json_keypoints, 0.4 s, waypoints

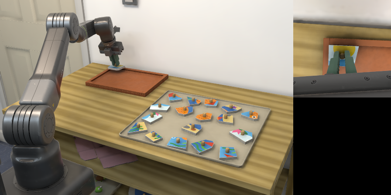R 836 264 56, 33 5 -94, 17 -99 1, 11. Base. Camera -525 -791 683, 76 49 -44, 52 -85 -5
{"arm": {"points": [795.8, 257.4, 169.4, 833.0, 279.0, 56.3, 838.2, 248.1, 56.4]}, "base": [0.0, 0.0, 0.000]}

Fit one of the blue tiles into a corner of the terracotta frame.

{"arm": {"points": [795.4, 257.3, 159.5, 832.8, 277.0, 46.3, 837.5, 249.8, 46.5]}, "base": [0.1, -0.1, 0.000]}
